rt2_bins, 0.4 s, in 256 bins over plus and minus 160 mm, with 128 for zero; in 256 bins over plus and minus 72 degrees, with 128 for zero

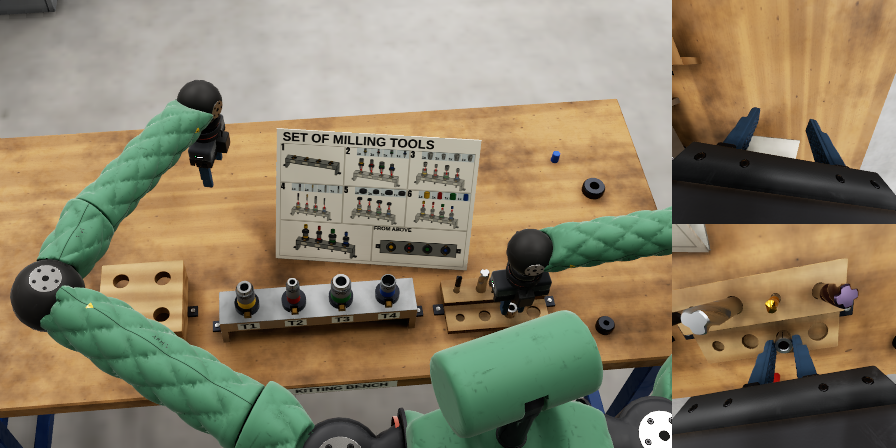R 487 -138 844, 0 0 -100, 10 -99 0, 24. L 803 477 952, 0 0 -100, 97 -23 0, 65. Base. Camera -387 272 2426, 57 -3 -82, -5 -100 0

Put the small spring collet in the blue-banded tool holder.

0 129 140 163 128 128 128 252 128 128 128 128 128 128 103 128 128 128
